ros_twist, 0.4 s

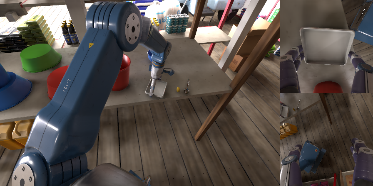R 542 -364 1019, 26 36 -89, 47 -86 -21, 126, tips 0 -75 146, 12 74 147, -12 74 147. L 618 301 746, -2 4 -100, -96 -28 0, 115, tips 0 66 146, 12 -66 147, -12 -66 147. Camera 139 47 1289, 53 40 -75, 59 -81 -1

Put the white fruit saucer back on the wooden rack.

right_twist: {linear: {x: 0.000, y: 0.000, z: 0.000}, angular: {x: 0.00, y: 0.00, z: 0.00}}
right_gripper: {position: 0.126}
right_thumb: {thumb_x: 0.000, thumb_y: 0.000, thumb_z: 0.000}
right_index: {index_x: 0.000, index_y: 0.000, index_z: 0.000}
right_middle: {middle_x: 0.000, middle_y: 0.000, middle_z: 0.000}
left_twist: {linear: {x: 0.021, y: 0.073, z: -0.006}, angular: {x: 0.01, y: 0.01, z: -0.54}}
left_gripper: {position: 0.100}
left_thumb: {thumb_x: 0.000, thumb_y: 0.000, thumb_z: 0.000}
left_index: {index_x: 0.000, index_y: 0.000, index_z: 0.000}
left_middle: {middle_x: 0.000, middle_y: 0.000, middle_z: 0.000}
